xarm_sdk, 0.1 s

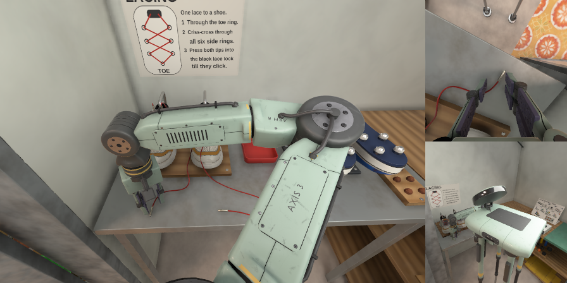R 565 54 36, 0 0 -100, -21 98 0, 36. Base. Head -17 41. Camera 237 -25 517, 72 -22 -66, -29 -96 0
arm.set_servo_cartesian([564.8, 53.6, 35.6, -180.0, -0.1, -168.1])
arm.set_gripper_position(255)
base.move(0.0, 0.0, 0.0)
head.move(-17.1, 41.3)

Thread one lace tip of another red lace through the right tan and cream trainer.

arm.set_servo_cartesian([568.8, 51.4, 35.0, -180.0, -0.1, -190.7])
base.move(-0.1, 0.0, 0.0)
